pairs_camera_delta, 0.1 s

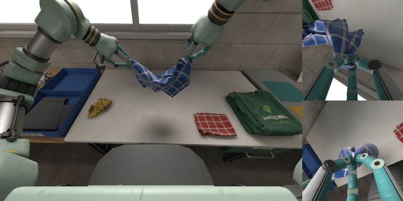R 158 -190 421, -16 28 95, 25 94 -23, 0, tips 0 -6 148, 10 6 148, -4 3 148. L -106 -169 463, 56 27 78, -73 60 32, 0, tips 0 5 148, 5 -3 148, -9 -7 149. Base. Head 0 49. Camera 1430, 0 -66 -75

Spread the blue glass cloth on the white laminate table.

R: position x=+0 y=+13 z=+15 rotation rx=-1.6 ry=-1.1 rz=+0.3 grip=+33 thumb thumb_x=+0 thumb_y=+25 thumb_z=-16 index index_x=-31 index_y=-19 index_z=-25 middle middle_x=+30 middle_y=-18 middle_z=-26 | L: position x=-5 y=-33 z=-36 rotation rx=+3.9 ry=-5.6 rz=+3.5 grip=+29 thumb thumb_x=+0 thumb_y=-24 thumb_z=-15 index index_x=-27 index_y=+16 index_z=-22 middle middle_x=+29 middle_y=+19 middle_z=-22 | base forward=+0 left=+0 turn_left=+0.0
